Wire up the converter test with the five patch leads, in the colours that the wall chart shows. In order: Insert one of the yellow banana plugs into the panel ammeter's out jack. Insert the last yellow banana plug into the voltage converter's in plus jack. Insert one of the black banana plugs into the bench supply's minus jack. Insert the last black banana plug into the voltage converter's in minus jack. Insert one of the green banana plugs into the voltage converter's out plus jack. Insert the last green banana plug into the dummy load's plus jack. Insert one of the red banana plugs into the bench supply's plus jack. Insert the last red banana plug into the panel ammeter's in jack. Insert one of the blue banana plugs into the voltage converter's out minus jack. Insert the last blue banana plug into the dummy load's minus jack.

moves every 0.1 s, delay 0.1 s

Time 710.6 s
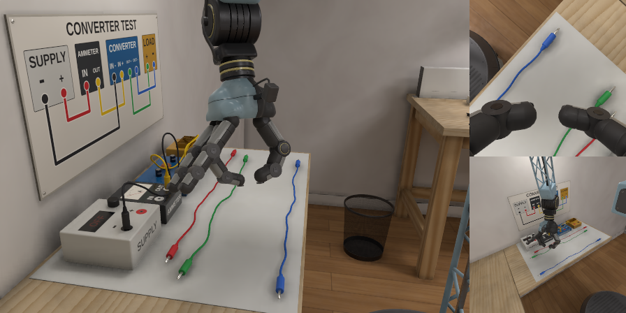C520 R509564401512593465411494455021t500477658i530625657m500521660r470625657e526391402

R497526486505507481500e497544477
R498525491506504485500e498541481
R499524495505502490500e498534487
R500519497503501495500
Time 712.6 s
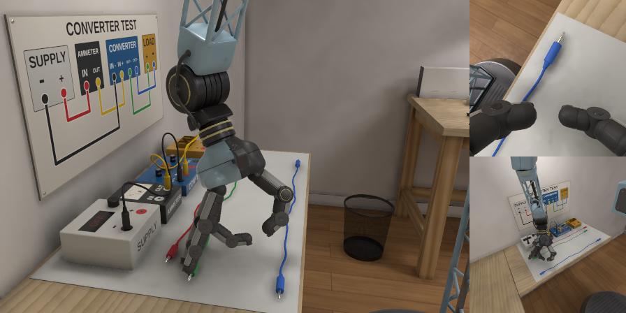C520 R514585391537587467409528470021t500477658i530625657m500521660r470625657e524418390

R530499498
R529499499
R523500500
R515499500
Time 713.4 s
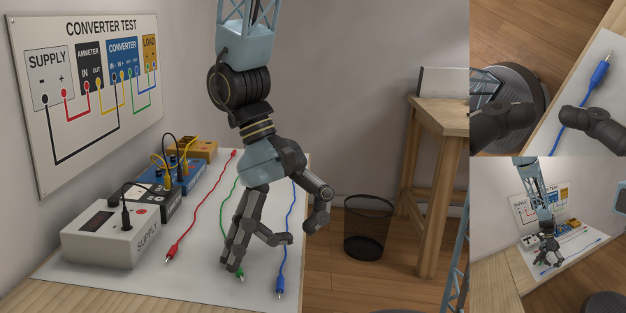C520 R529583390536587467408527470021t500477658i530625657m500521660r470625657e527412388

R472492502499507514500
R464496502497504517500
R461502503492498515500
R460507503485494512500
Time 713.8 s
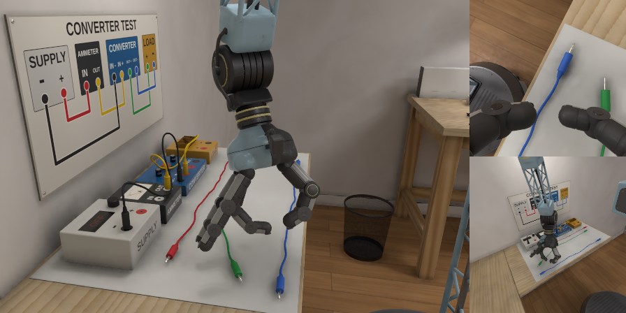C520 R519580391519591463403511478021t500477658i530625657m500521660r470625657e525406394

R463511504482495508500
R470513503482498506500
R477512502486501504500
R484512501490502503500
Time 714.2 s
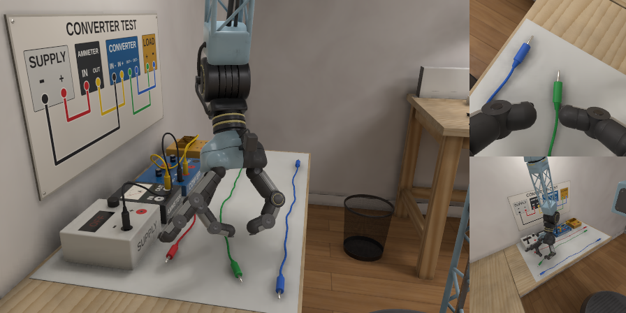C520 R504584392510584446404494472021t500477658i530625657m500521660r470625657e516414408

R490511501494502502500
R495509501
hold
hold
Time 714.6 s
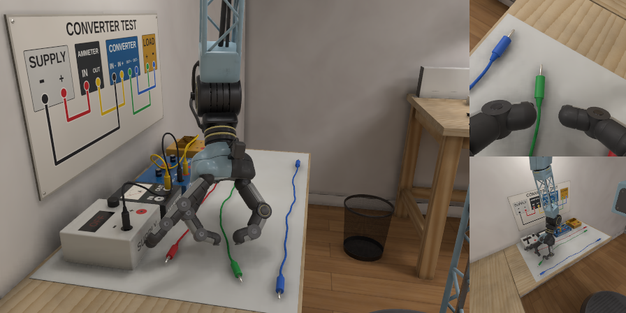C520 R499588392507578438404488474021t500477658i530625657m500521660r470625657e511421415

R500500500
hold
hold
R503500497
R506500494
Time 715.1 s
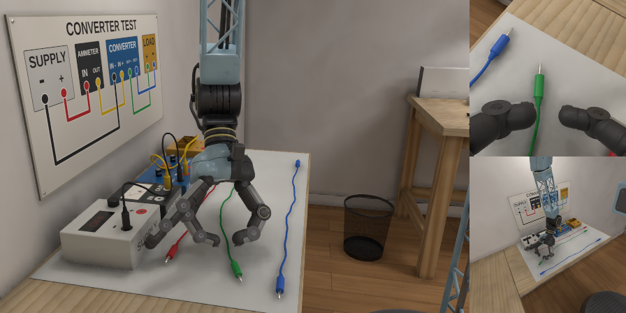C520 R499588392507578438404488475021t500477658i530625657m500521660r470625657e511422415

R507502492
R506505493
R505506495e501507495
R503504497e501505496
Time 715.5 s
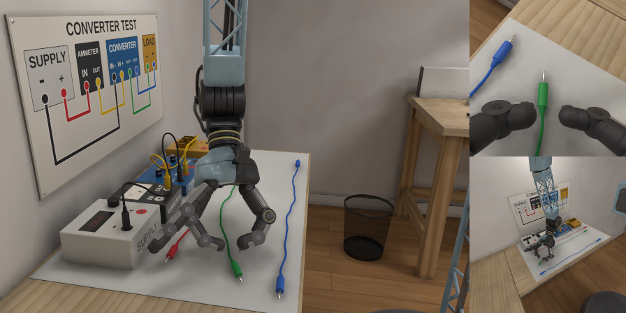C520 R501589389507578438404488475021t500477658i530625657m500521660r470625657e512422414

R502502499e501502497
Re500501500
hold
R500500501499499500500
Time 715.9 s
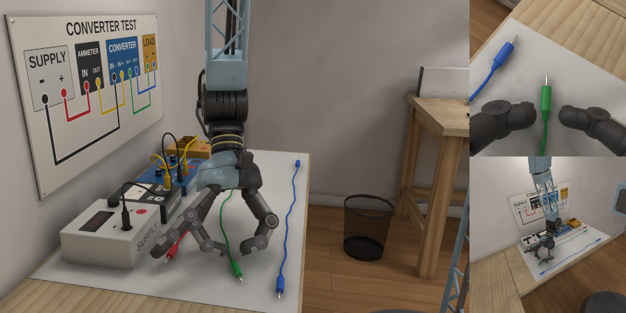C520 R502591388507578438404488475021t500477658i530625657m500521660r470625657e512423413

hold
R500500500500500500500
R500500499
R501502498
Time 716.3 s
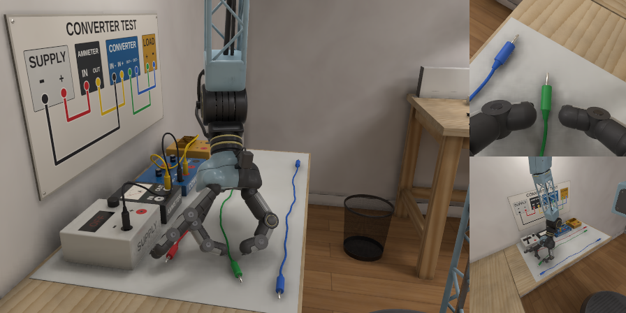C520 R502591389507578438404488474021t500477658i530625657m500521660r470625657e512424413

R501505497
R501506497
R501505497
R501505498
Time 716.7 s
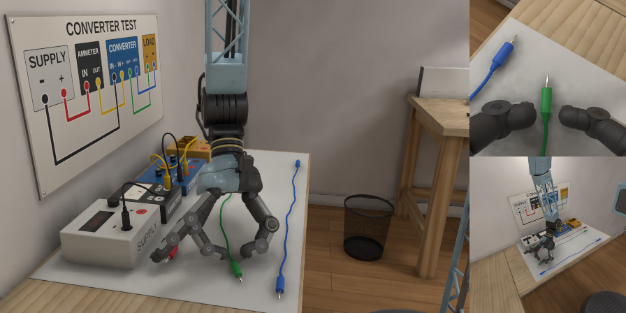C520 R502592388507578438404488474021t500477658i530625657m500521660r470625657e512425413

R501505498
R500506499
R500506500
R500505500
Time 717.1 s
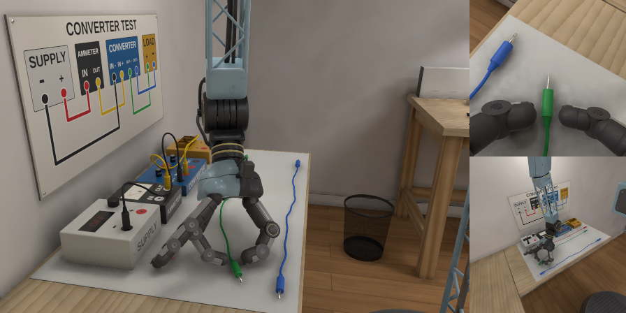C520 R503594387507578438404488474021t500477658i530625657m500521660r470625657e512427412

R500500500
hold
hold
hold
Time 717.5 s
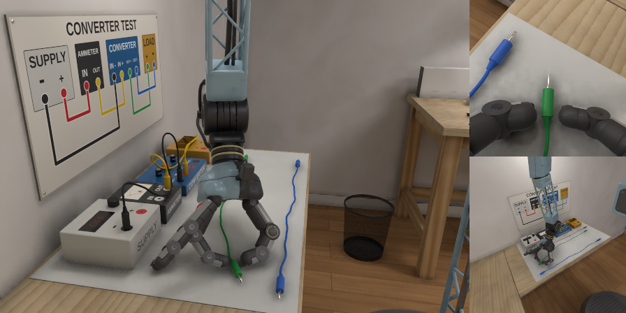C520 R502595387507578438404488474021t500477658i530625657m500521660r470625657e512427413

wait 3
Rt500504500m500496500
Rt500505500m500495500
Rm500495500
Rt500504500m500495500
